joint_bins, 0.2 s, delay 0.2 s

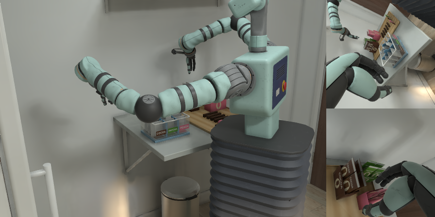R joints 112 70 -110 105 121 -118 171, 479 -345 271, -1 -5 -100, 18 -98 5, 47, tips 13 6 105, 20 64 106, 5 66 105. L joints 50 66 -19 77 150 -112 -54, 508 340 280, 33 -16 -93, 23 97 -8, 13, tips 12 -27 104, 21 -53 105, 5 -52 105. Torso joints 321. Base. Camera -357 1330 701, 49 -80 -33, -86 -51 -2

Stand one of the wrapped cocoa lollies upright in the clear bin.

127 109 93 94 146 151 127 65 128 133 128 128 127 128 128 128 128 129 128 128 128 128 128 129 44 128 128 128 128 128 128 128 128 128 127 128 128 128
